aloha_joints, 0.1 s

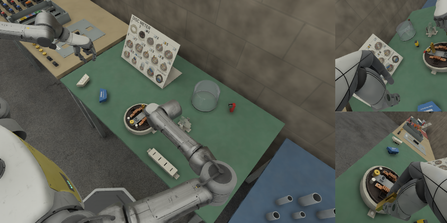R joints 68 38 -81 106 79 -41 -10, 558 41 130, 0 1 -100, 1 100 1, 4, tips 16 36 134, 17 63 135, 7 49 68, -11 47 60. L joints 67 107 -79 127 93 -34 7, 526 440 314, 0 0 -100, -87 50 0, 12, tips 15 -31 134, 16 -71 135, 7 -47 80, -11 -43 71. Torso joints 871. Base. Camera 229 -372 1044, 39 36 -84, 68 -73 1
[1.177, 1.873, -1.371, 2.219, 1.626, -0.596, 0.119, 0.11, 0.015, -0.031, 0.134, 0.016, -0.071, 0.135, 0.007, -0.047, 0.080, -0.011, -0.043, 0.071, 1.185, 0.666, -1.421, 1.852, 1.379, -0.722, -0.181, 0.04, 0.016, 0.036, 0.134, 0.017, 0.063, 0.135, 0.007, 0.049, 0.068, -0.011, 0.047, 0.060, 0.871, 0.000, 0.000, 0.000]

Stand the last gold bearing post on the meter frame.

[1.177, 1.874, -1.371, 2.219, 1.626, -0.596, 0.119, 0.11, 0.015, -0.032, 0.134, 0.016, -0.071, 0.135, 0.007, -0.047, 0.080, -0.011, -0.043, 0.071, 1.196, 0.565, -1.418, 1.824, 1.287, -0.734, -0.056, 0.00, 0.017, 0.045, 0.131, 0.019, 0.053, 0.132, 0.007, 0.049, 0.067, -0.011, 0.047, 0.060, 0.871, 0.000, 0.000, 0.000]
